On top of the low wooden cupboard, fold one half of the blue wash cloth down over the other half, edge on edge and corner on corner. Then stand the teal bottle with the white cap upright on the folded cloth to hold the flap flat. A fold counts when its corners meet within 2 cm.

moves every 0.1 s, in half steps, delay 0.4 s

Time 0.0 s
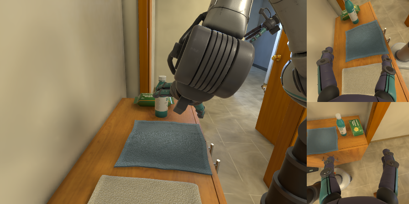C523 R596507437431567526525489596083t500450596i508549597m492549597e678495429 L510535330496561579588539474083t500550596i508451597m492451597e536471328

hold
L488502509503496505500t500496500i500504500m500504500
L468504522509492512500t500493500i500507500m500507500
L452506532513486520500t500490500i500510500m500510500
L441508539516482525500t500489500i500511500m500511500
L438510541516478525500t500491500i500511500m500511500
L439512539518474523500t500493500i500511500m500511500
L442514534517470521500t500495500i500511500m500511500
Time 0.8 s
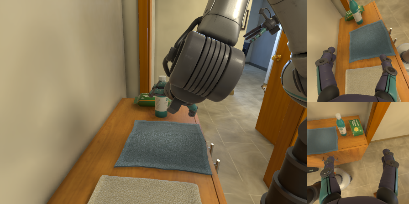C523 R596507437431567526525489596083t500450596i508549597m492549597e678495429 L504536334487556582586548481074t500543596i508458597m492458597e535472328

L443514530516468517500t500495500i500511500m500511500
L446516525513468513500t500494500i500511500m500511500
L451518520513466511500t500493500i500505500m500505500
L457522516512464507500t500492500i500505500m500505500
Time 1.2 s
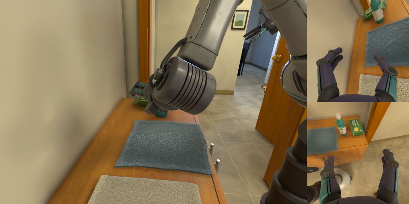C523 R596507437431567526525489596083t500450596i508549597m492549597e678495429 L490538342463541584578563503052t500534596i508470597m492470597e532475326

L460522512513462503500t500492500
L463524507512462499500t500496499i500505499m500505499
L468526503512464497500t500483494i500515495m500515495
L474528502509464494500t500497500i500500499m500500499
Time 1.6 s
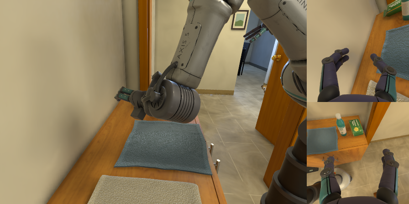C523 R596507437431567526525489596083t500450596i508549597m492549597e678495429 L479542347441529575569567528036t500527596i508479597m492479597e528480325

L477530499508464492500i500497501m500497501
L481530498509464488500i500493502m500493502
L486530495509466486500
L491532496510466483500
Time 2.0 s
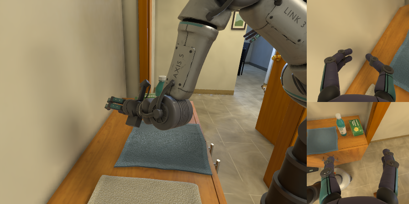C523 R596507437431567526525489596083t500450596i508549597m492549597e678495429 L471548348421526556558562553017t500515595i508487595m492487595e524484325

L495534495510466481500
L501536496509468479500
L506536499509470477500
L508536500510472475500
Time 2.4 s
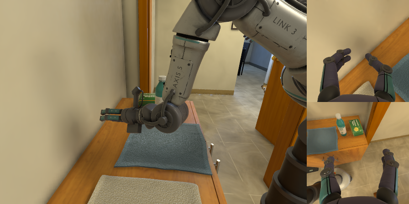C523 R596507437431567526525489596083t500450596i508549597m492549597e678495429 L468554347413530539550553569026t500519596i508482597m492482597e522488328

L513536501510474475500
L515536503510476475500
L517536504512476472500
L520534506512478472500
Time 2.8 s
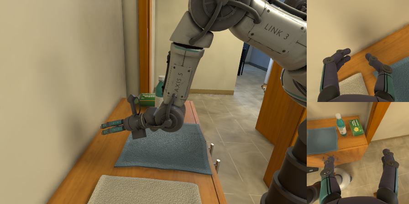C523 R596507437431567526525489596083t500450596i508549597m492549597e678495429 L469562346412543522540540582026t500519596i508482597m492482597e521490331

L520532508510480475500
L518528508509484479500
L518524508510486481500
L516520508508490484500
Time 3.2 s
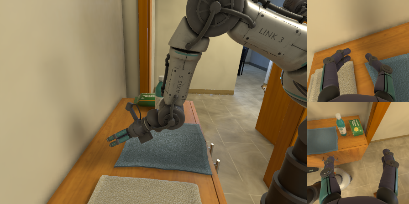C523 R596507437431567526525489596083t500450596i508549597m492549597e678495429 L473570347419558512531525592026t500519596i508482597m492482597e521492333

L512516505505492488500
L507510504504494493500
L502504501
hold
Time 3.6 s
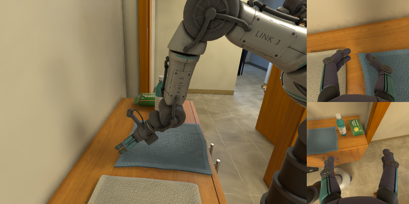C523 R596507437431567526525489596083t500450596i508549597m492549597e678495429 L477576349428569508524514596026t500519596i508482597m492482597e520493334

hold
hold
L488522501500488500500
L476546504500476500500
L477554506500476500500
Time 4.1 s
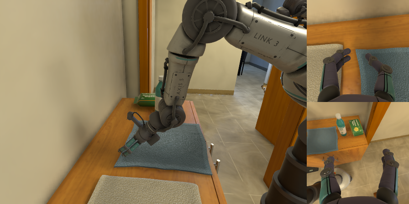C523 R596507437431567526525489596083t500450596i508549597m492549597e678495429 L478577349430571507522512597026t500519596i508482597m492482597e520494334

L487548505500484500500
L494536501500492500500
L498526500
L500514500
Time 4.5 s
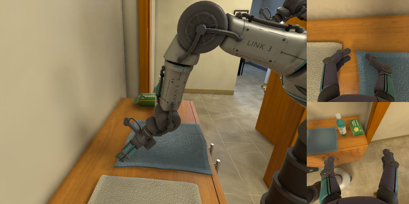C523 R596507437431567526525489596083t500450596i508549597m492549597e678495429 L474585350429571498510512599026t500519596i508482597m492482597e519502340

hold
hold
hold
L500504500498502499500t500497500i500503500m500503500
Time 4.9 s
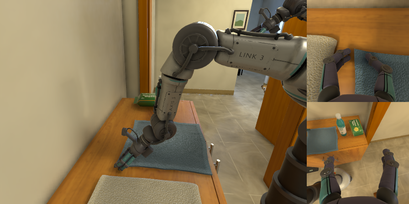C523 R596507437431567526525489596083t500450596i508549597m492549597e678495429 L473591350429570496506512599026t500519596i508482597m492482597e518508342

L500504502496504499500t500495500i500505500m500505500
L501504504496504499500
L499504504494504499500t500495500i500505500m500505500
L500504502494506499500t500496500i500505500m500505500
L500504502491508498500t500496500i500505500m500505500
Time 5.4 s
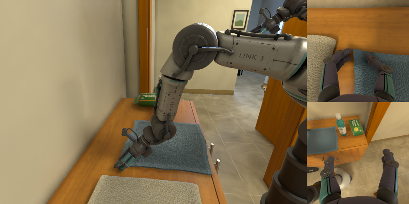C523 R596507437431567526525489596083t500450596i508549597m492549597e678495429 L473591350429571496508513599022t500517596i508484597m492484597e518508343

L499504502491508498500t500496500i500505500m500505500
L499504504491508498500t500496501i500504500m500506500
L499504504489510498500t500499500i500501500m500503499
L499504504487512499500t500487493i500511495m500514494
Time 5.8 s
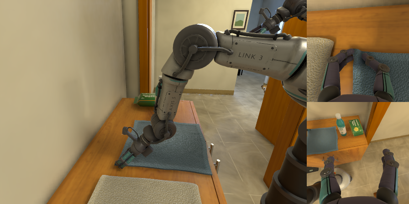C523 R596507437431567526525489596083t500450596i508549597m492549597e678495429 L473591352429570496512517598012t500512596i508489597m492487597e519508344

Lt500476483i500521488m500524487
Lt500474478i500524484m500526484
Lt500481484i500517489m500523486
Lt500486489i500508495m500522488
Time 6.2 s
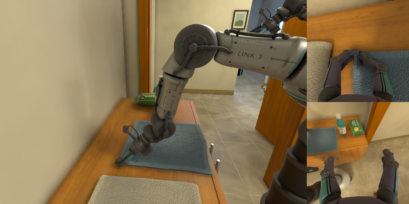C523 R596507437431567526525489596083t500450596i508549597m492549597e678495429 L473591353429571496519524595003t500506594i508494596m492490597e520508347

Lt500490494i500501501m500519491
L502494501500502500500t500493496i500499502m500517493
L502468510498504500500t500495497i500498502m500515494
L501442522496508501500t500497499i500498502m500513495
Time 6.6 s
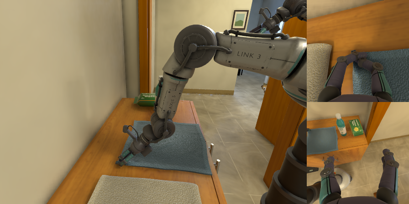C523 R596507437431567526525489596083t500450596i508549597m492549597e678495429 L473591353429571496519525595000t500497590i508509588m492492596e520508347

L505430538494516501500t500503502i500494504m500508498
L506432552492522502500t500505504i500492505m500505499
L505442565490526502500t500504503i500494503e541458542
L507452572488530501500m500506498
L508464578486532501500i500495503m500505498
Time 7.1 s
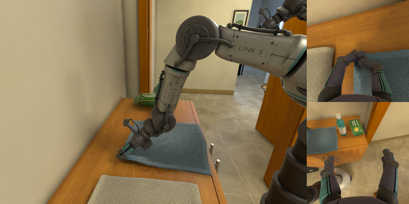C523 R596507437431567526525489596083t500450596i508549597m492549597e678495429 L474581357429570499526528593000t500498591i508506592m492492597e523500349

L509474580488532503500t500504503
L506484579488534503500t500505503i500494503
L506494579488534503500
L506504579486534503500
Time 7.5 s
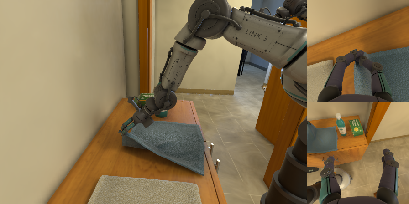C523 R596507437431567526525489596083t500450596i508549597m492549597e678495429 L475572370429570507541535584000t500499592i508504593m492493598e531493359

L507512581486532503500
L508522578488532503500m500504498
L507534574488530503500i500494503
L505544565490526502500
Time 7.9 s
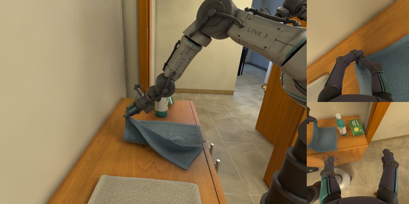C523 R596507437431567526525489596083t500450596i508549597m492549597e678495429 L476569387430569518559543568000t500498593i508504593m492492598e537496367

L504548552492522502500
L502548536494516501500
L504546524496510501500
L503538512
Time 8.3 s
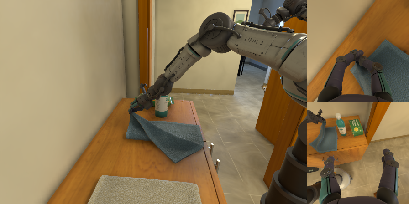C523 R596507437431567526525489596083t500450596i508549597m492549597e678495429 L478575404434570527572550549000t500498593i508504593m492492598e542508374

L501528506500502500500
L500514502
hold
hold
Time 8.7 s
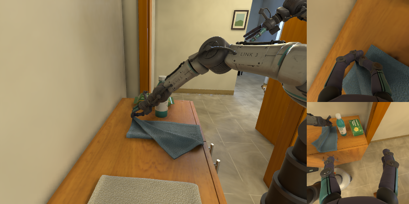C523 R596507437431567526525489596083t500450596i508549597m492549597e678495429 L478586411436571531576552539000t500498593i508504593m492492598e543521375

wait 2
L500498500t500506503i500493503
L500496500t500512504i500487504m500497499
L500494500t500521504i500477504m500489499
L500494500t500525504i500475504m500485499
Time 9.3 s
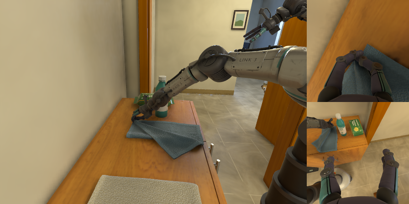C523 R596507437431567526525489596083t500450596i508549597m492549597e678495429 L478588412436571531576552539000t500498593i508504593m492492598e543523375

L500494500t500520501i500479501m500487499
L502490500t500510500i500488500
L505476505
L512460505
L520460479503500497500
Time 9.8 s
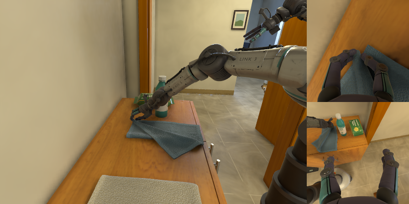C523 R596507437431567526525489596083t500450596i508549597m492549597e678495429 L478586412436571531576552539028t500521597i508482597m492480597e543522375

L528468454506502492500
L543478436510504489500
L553490420513506487500
L561498410517506484500
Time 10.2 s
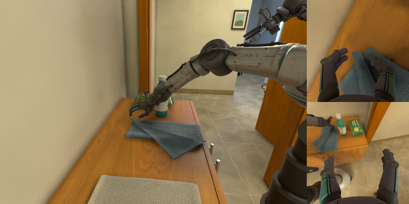C523 R596507437431567526525489596083t500450596i508549597m492549597e678495429 L481580410437571531576551539037t500524596i508476597m492476597e542512375

L562500407518506481500
L562502405518506481500
L561502403517508484500
L559502404515506484500e473504385
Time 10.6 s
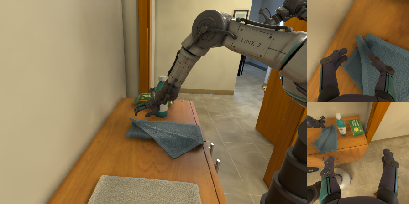C523 R596507437431567526525489596083t500450596i508549597m492549597e678495429 L489577397443573539581542541037t500524596i508476597m492476597e528496356

L557502410515506484500e484510389
L551502420513506487500
L543502430511504487500
L534502443510504489500
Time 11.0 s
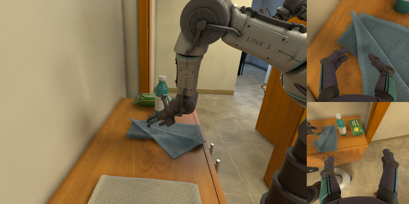C523 R596507437431567526525489596083t500450596i508549597m492549597e678495429 L504577375455573552588525541037t500524596i508476597m492476597e519495331

L529502456508502492500
L520502471505502495500
hold
hold
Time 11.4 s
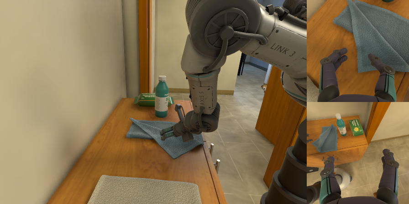C523 R596507437431567526525489596083t500450596i508549597m492549597e678495429 L513577362463572559591514540037t500524596i508476597m492476597e520497310

L500500500
hold
hold
hold
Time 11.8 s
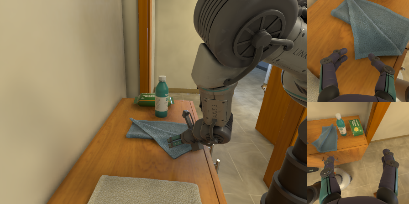C523 R596507437431567526525489596083t500450596i508549597m492549597e678495429 L516578357466571562592510539037t500524596i508476597m492476597e521498306

L495522514500498500500
L489546523500494500500
L489554521500494500500
L493548514500496500500
L497536507
L500526502
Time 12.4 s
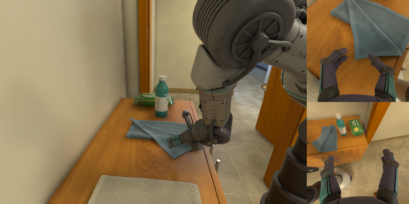C523 R596507437431567526525489596083t500450596i508549597m492549597e678495429 L515581359465571562591510540037t500524596i508476597m492476597e519504307

L500516500
hold
Lt500501500
hold
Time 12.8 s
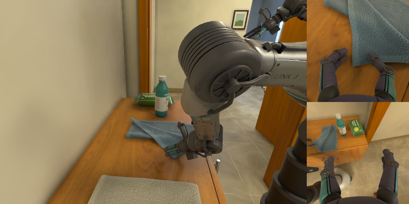C523 R596507437431567526525489596083t500450596i508549597m492549597e678495429 L514590361464571561590510542037t500524596i508476597m492476597e517513309

Lt500499500i500502500m500502500
L502504500t500495500i500505500m500505500
L502504501499502502500
L504504501497504503500i500505499
L504504501497504503500t500495500i500506500m500505500
L504504501497502503500i500505500m500505500
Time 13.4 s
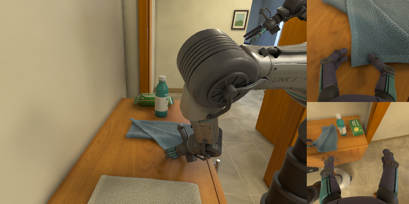C523 R596507437431567526525489596083t500450596i508549597m492549597e678495429 L514591361464570561590509542036t500524596i508477597m492476596e517513309

L504504501497504503500t500496500i500505500m500505500
L502504501497504505500t500496501i500505500m500505500
L502504501497506505500t500496501i500505500m500505500
L504504501495506505500i500505500m500505500
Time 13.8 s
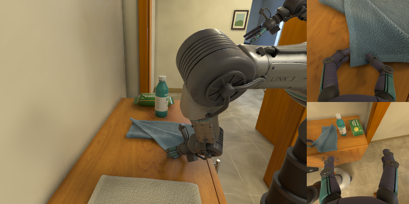C523 R596507437431567526525489596083t500450596i508549597m492549597e678495429 L515591362464570561591511540027t500519596i508483597m492479597e516513311

L502504501495506505500t500496500i500505500m500505500
L502504501496508507500t500496500i500505500m500505500
L502504501494510508500t500496501m500506500
L504504501492510510500t500496501m500506500
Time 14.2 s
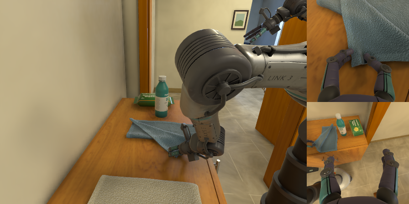C523 R596507437431567526525489596083t500450596i508549597m492549597e678495429 L516591363464570561592515537016t500514596i508489597m492484597e516513313

L504504501492512510500t500497501m500506500
L502504501496508507500t500495498i500506498m500507498
Lt500483490i500517492m500517492
Lt500476482i500523486m500524487
